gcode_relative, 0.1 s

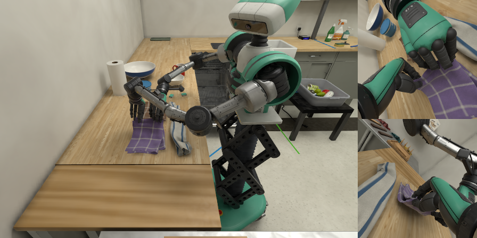R 456 59 1000, 17 39 -90, -1 92 40, 1, tips 15 37 125, 23 52 126, 4 53 127, -12 48 122, -28 49 109. L 556 62 1001, 12 25 -96, -1 97 25, 0, tips 14 -37 125, 18 -52 126, 4 -51 125, -12 -47 122, -28 -49 109. Base. Camera 337 856 1557, 2 -82 -57, -100 -2 -1

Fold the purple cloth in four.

T1 G91 G1 X-0.3 Y-5.7 Z-5.6 A0.3 B0.1 C0.0 S0.0
T2 G91 G1 X0.5 Y-5.7 Z-5.3 A0.2 B0.0 C0.0 S0.0
